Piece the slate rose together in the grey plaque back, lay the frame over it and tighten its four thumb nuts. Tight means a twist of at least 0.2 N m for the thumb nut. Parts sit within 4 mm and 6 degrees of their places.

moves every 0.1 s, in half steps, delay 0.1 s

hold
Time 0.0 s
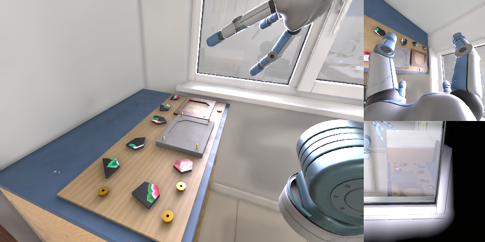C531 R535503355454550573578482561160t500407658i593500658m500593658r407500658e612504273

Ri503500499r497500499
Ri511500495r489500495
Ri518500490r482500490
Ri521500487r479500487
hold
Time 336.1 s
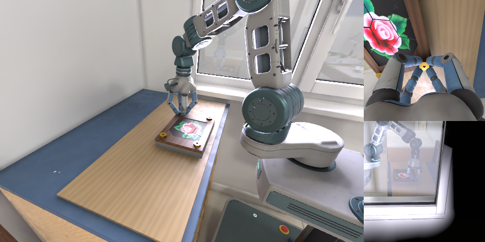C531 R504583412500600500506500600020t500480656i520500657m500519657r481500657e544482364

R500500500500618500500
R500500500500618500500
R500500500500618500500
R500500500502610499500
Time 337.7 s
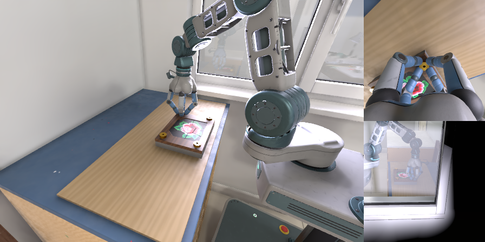C531 R504583412501600500599499485019t500481656i519500656m500519656r481500656e543483362

R500500500500534500500
R500500500500522500500
R500500500500518500500
R500500500500500500500
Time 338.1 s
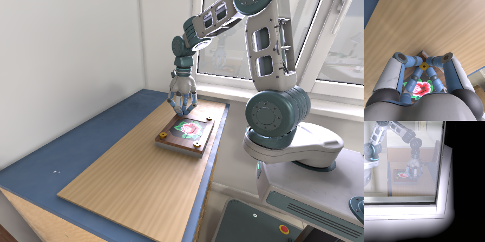C531 R504583411501600500593499464019t500480656i519500656m500518656r481500656e543484362

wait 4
Rt500513494i479499488m500479489r522499488
Rt500506497i490500495m500490495r511500495
R500498500500500500500t500499500i501500500m500501500r499500500
R500490500t500498500i502500500m500502500r498500500
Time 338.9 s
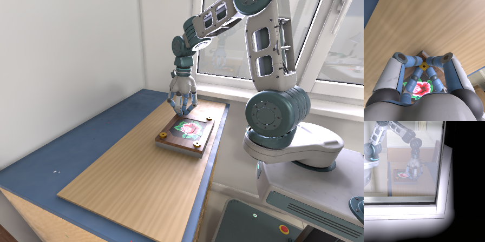C531 R504583411501600500594499467020t500480656i520500656m500519657r480500656e543483362

R502478499500498500500t500496500i504500500m500504500r496500500
R509468496500482500500t500496500i504500500m500504500r496500500
R521464493500462500500i505500500m500506500r495500500
R534472487500438500500t500497501i504500501
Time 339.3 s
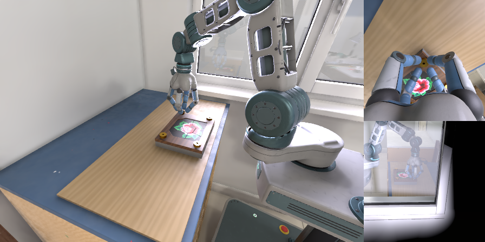C531 R505578411501600500597499476029t500475656i524500657m500523657r476500657e546482359

R543482483500418500500m500504500r497500500
R549490482497404499500t500498501i502500501r498500501
R551494481497400499500m500502501r498500501
R551498481499400498500i502500500
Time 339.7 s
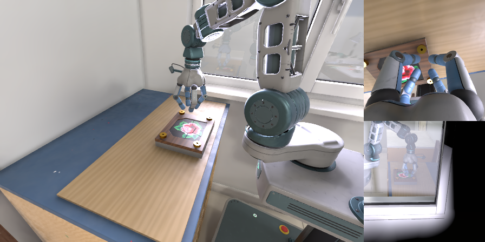C531 R515575407500600500593500536036t500473657i527500657m500528657r473500657e553479353

R550500479500400500500t500499500
R552504479500398500500i501500500
R551508481499400498500
R545510484499410498500
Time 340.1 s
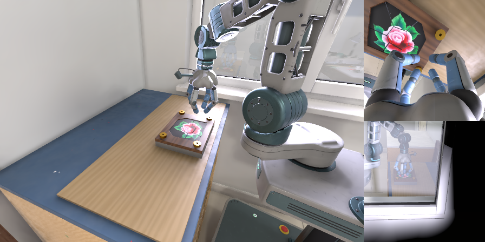C531 R525575403499600501545500590038t500472657i528500657m500529658r472500658e559478346

R539512484499422498500
R526512490499446498500
R513512494499470498500
R505508498
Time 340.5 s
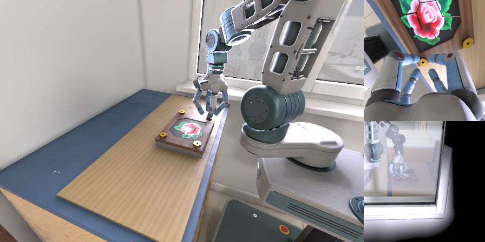C531 R532577400500600500497500600038t500472657i529500657m500529658r472500658e561478344

R502502499500498500500
hold
R500500500
Rm500499500r501500500
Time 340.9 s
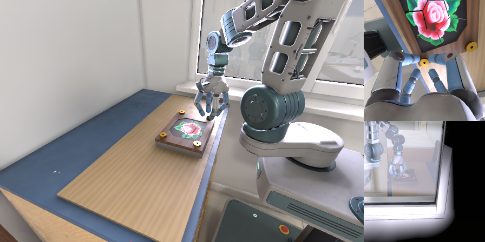C531 R533578400500600500494500600038t500472657i529500657m500529658r472500658e561478344

R500504500t500503499i493500498m500493498r507500498
R501508502t500502500i498500500m500498500r502500500
R501512502t500504498i492500497m500492497r507500497
R501512502t500499501i501500501m500501501r499500501
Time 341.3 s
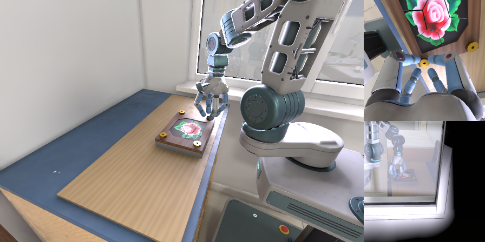C531 R533580400500600500495500600031t500474656i524500657m500524657r476500657e561478345

R500510500t500499501i502500501m500502501r498500501
R500510500
R500510500
R500510500
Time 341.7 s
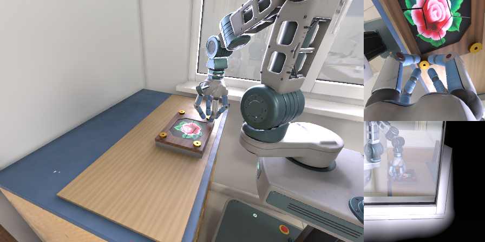C531 R533582400500600500495500600034t500473657i526500657m500526658r475500657e560478346

Rr499500500
R500502500
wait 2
Rt500505500i495500500m500495500r505500500
R500502500500502500500
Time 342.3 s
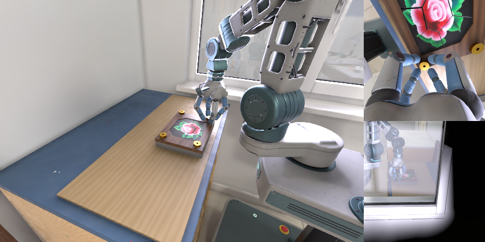C531 R533583400500600500495500600034t500473657i526500657m500526658r474500657e560478347

R500502500500504500500t500505500i495500500m500495500r505500500
R500502500499506498500i498500500
Rt500506498i491500496m500490496r509500496
R500500500500506500500t500511494i482500491m500481490r518500491
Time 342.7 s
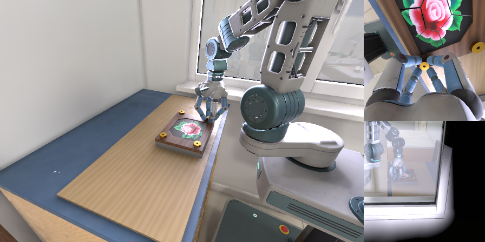C531 R533583400501600500498500600023t500479657i521500657m500521658r479500657e560478347

R500500500500520500500t500515491i476500486m500475485r524500486
R500500500500536500500t500514492i477500487m500476486
R500500500500542500500
R500498500500544500500
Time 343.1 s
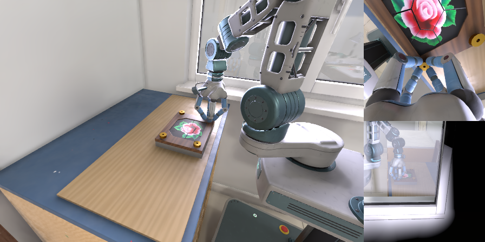C531 R533583400501600500519500598019t500481656i519500656m500519657r481500656e559478347

R500498500500544500500
R500500500500544500500
R500500500500544500500
R500500500500542500500
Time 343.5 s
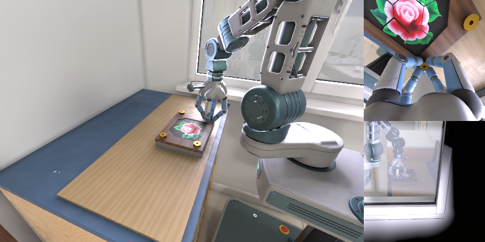C531 R533583400501600500548500587019t500481656i519500656m500519657r481500656e559478347

R500500500500534500500
R500500500500524500500
R502500499500518500500
R502500499500516500500
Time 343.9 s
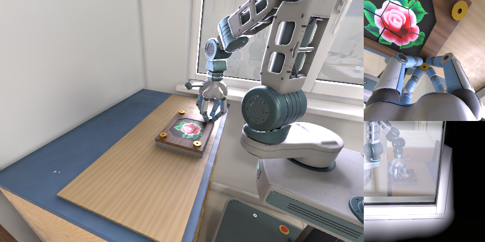C531 R533583400501600500564500577019t500481655i519500656m500520657r480500656e559478347

R502500499500514500500
R500500500500516500500
R500500500500526500500
R500500500500538500500
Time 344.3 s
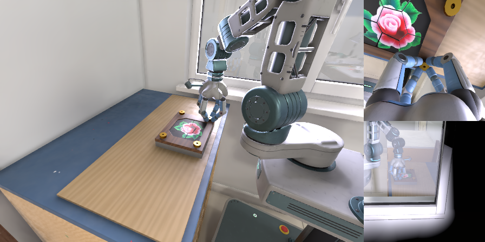C531 R533583400501600500572500570019t500481655i519500656m500519657r481500656e559478347

R500500500500544500500
R500500500500542500500t500512494
R500500500500532500500
R500500500500524500500
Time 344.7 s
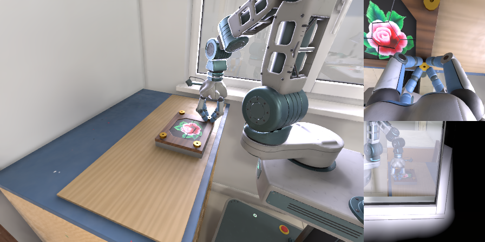C531 R533583401501600500589500545019t500481656i518500656m500519657r480500656e559478347

R501500497500518500500
R501500497500516500500
R499500498500516500500
R499500498500518500500
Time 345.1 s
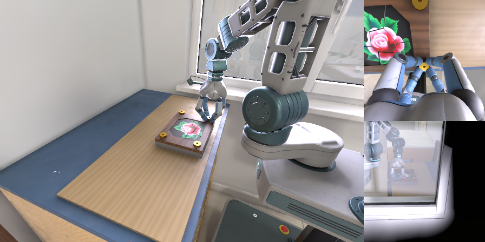C531 R533583401501600500594500535019t500481656i519500656m500519657r480500656e559478347

R500500500500526500500
R500500500500536500500
R500500500500542500500
R499500498500544500500
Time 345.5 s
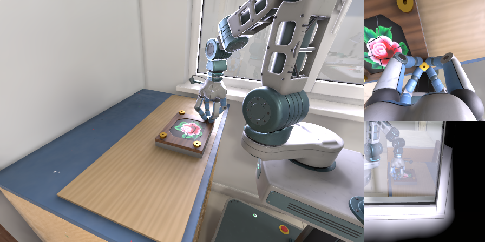C531 R533583401501600500599499510019t500481656i519500656m500519656r481500656e558478347

R499500498500544500500
R500502500500544500500
R500502500500534500500
R499500498500522500500
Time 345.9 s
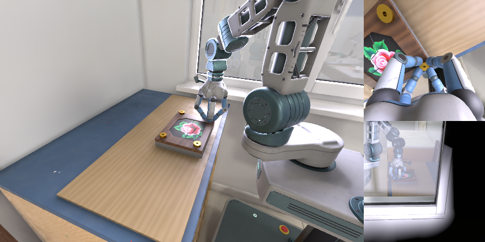C531 R533583401501600500599499484019t500481656i519500656m500519657r480500656e558478347

R499500498501516502500
R500502500501516502500
R500502500500514500500
R499500498500516500500
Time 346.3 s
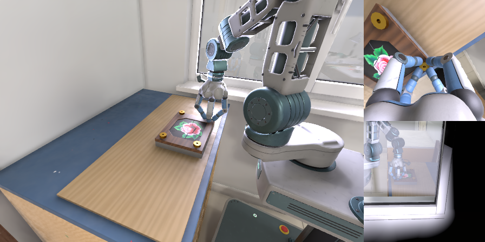C531 R533583401500600500596500471019t500481655i519500656m500519656r481500656e558478347

R499500498500526500500
R500502500500536500500
R500502500500532500500
R500500500500522500500
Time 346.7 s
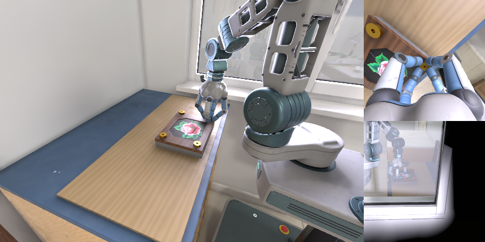C531 R533583400500600500588500452019t500481656i519500656m500519656r481500656e558478346

R500500500500498500500
hold
hold
hold
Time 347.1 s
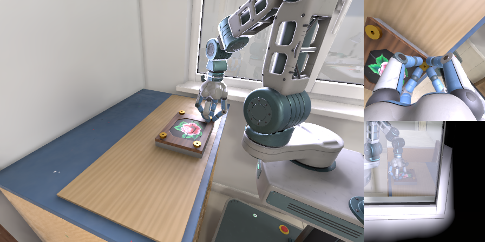C531 R533583400500600500589500454019t500481656i519500656m500519656r481500656e558478346

hold
Rt500510495i480500489m499480489r519500489
R500498500t500504498i492500496m500492496r508500496
R498488501503502501500t500499500i501500500m500501500r499500500
R494470505505502502500t500497500i503500500m500503500r497500500
R485438511517502508500t500496500i504500500m500504500r496500500
R475414518527502512500t500485501i515500500m500515500r486500500
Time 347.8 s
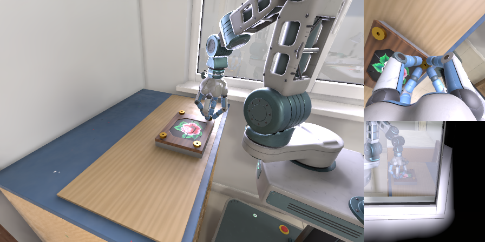C531 R531577402498600506588505454025t500478656i522500656m500522657r478500656e561478341

R467400524536502517500t500474502i526500501m500526501r474500501
R463400525539500518500t500473501i529500501m500528501r472500501
R471420522531500515500t500482500m500520500
R481448515522500510500t500491500r489500500
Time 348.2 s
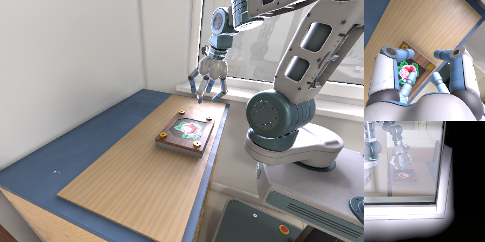C531 R524557407486594530586526457082t500449657i550500658m500550658r450500657e568479326

R489476509
hold
Rm500501500
hold
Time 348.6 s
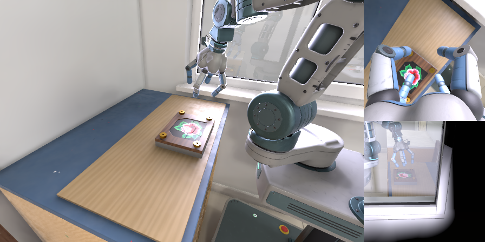C531 R523554408485593535586530458089t500446658i554500658m500554657r446500657e569479325

hold
hold
hold
hold
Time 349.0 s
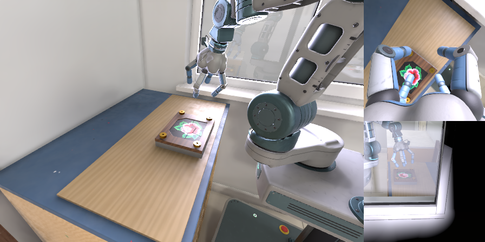C531 R523554408485593535586530458090t500446658i554500658m500554657r446500657e569479325

hold
hold
hold
hold
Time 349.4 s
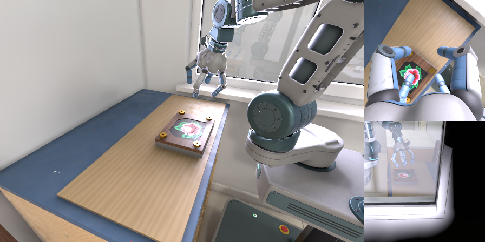C531 R523554408485593535586530458090t500446658i554500658m500554657r446500657e569479325

done
